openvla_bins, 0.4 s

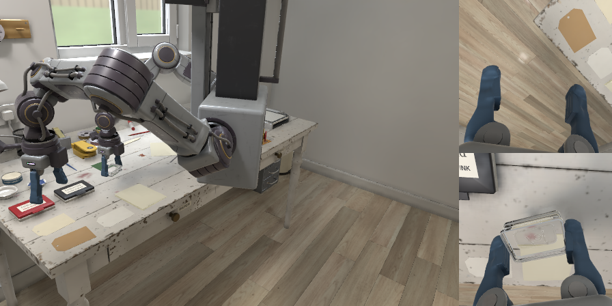R -401 52 1112, -7 91 41, 33 -36 87, 59. L -391 77 709, -6 91 41, 13 -40 91, 72. Base. Camera 743, 6 -91 -41

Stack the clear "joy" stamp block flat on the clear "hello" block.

136 68 153 127 136 133 177 128 128 128 128 128 128 255 128 128 128
